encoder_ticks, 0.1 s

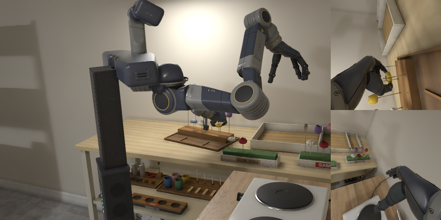R joints 55 96 -41 93 73 -110 34, 486 -293 495, 1 1 -100, 100 -8 1, 96, tips 15 -12 123, 21 106 124, 4 106 125, -13 107 122, -28 104 102. L joints 62 83 -128 88 0 -46 57, 562 440 111, 27 69 -67, -95 31 -5, 21, tips 15 -21 124, 15 -70 125, 7 -44 66, -10 -40 59, -21 -40 54. Torso joints 702. Base. Camera -286 -1393 743, 27 93 -25, 95 -30 -7
2671,3144,1585,3107,2876,800,2439,96,15,-12,123,21,106,124,4,106,125,-13,107,122,-28,104,102,2756,2994,591,3055,2052,1519,2691,21,15,-21,124,15,-70,125,7,-44,66,-10,-40,59,-21,-40,54,702,0,0,2048

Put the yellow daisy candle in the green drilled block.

2671,3144,1585,3107,2876,800,2439,96,15,-12,123,21,106,124,4,106,125,-13,107,122,-28,104,102,2756,2994,591,3055,2053,1519,2691,6,16,-31,122,16,-59,123,7,-44,64,-10,-41,58,-21,-40,52,702,0,0,2048
